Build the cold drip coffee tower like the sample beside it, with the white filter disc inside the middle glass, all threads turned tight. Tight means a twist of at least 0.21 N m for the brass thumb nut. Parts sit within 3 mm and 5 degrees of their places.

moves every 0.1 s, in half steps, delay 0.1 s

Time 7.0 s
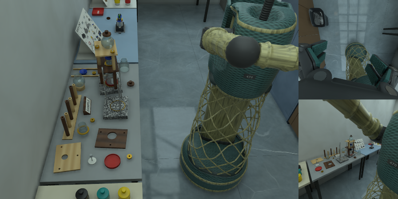C544 R700696432500600500403500524112e581626434

B549500500
B543500500
B535500500
B527500500
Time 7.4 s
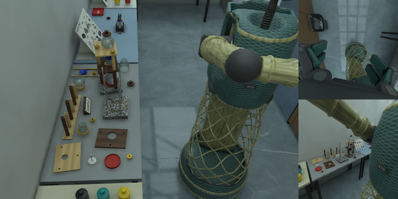C544 R696696413500600500403500524112e577626416

B520500500
B511500500
B504500498
B500500492
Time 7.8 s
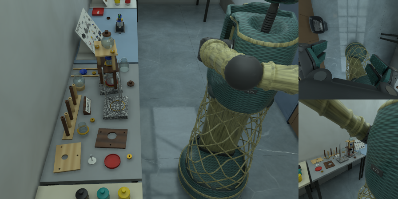C544 R694696408500600500403500524112e575626410

B500500483
B500500472
R497500497 B500500461
R496498499 B499500452
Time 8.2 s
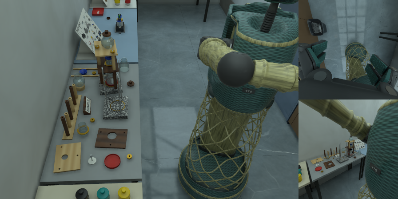C544 R684696404499600500405500532112e566626416

B499500444
B500500437
R498500499 B500500430
B500500425
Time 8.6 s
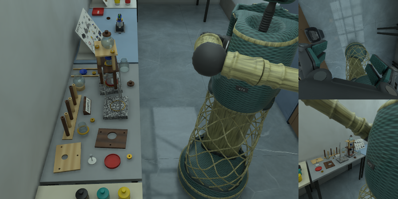C544 R660696398500600500413500549112e545625432

B500500422
B500500421
B500500421
B500500421
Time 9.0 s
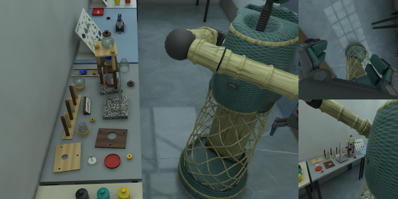C544 R628696398500600500427500568112e524626457

B500500422
B500500427
B500500433
B500500439
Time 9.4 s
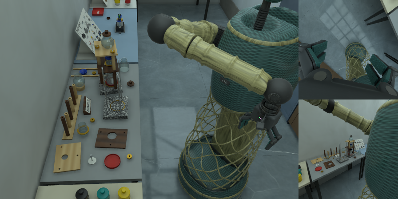C544 R598696404500600500444500583112e511626485

B500500447
B500500455
R503500499 B500500464
B500500474
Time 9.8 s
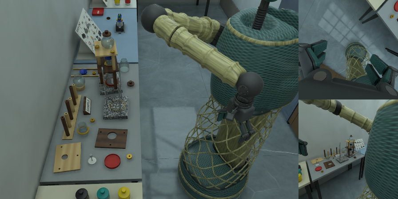C544 R581696411500600500456500590112e505626503

B500500485
R503500499
R503500499
hold
